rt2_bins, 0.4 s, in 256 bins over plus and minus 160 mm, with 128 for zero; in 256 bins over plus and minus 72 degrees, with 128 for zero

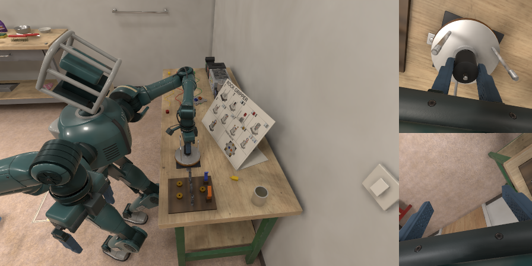R 317 -361 333, 0 0 -100, 0 100 0, 110. L 360 169 83, -1 0 -100, -50 86 0, 35. Base. Camera 606 -522 820, -20 73 -66, 96 29 3

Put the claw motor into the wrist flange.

0 128 128 128 128 128 128 0 128 128 121 128 128 128 196 128 128 128
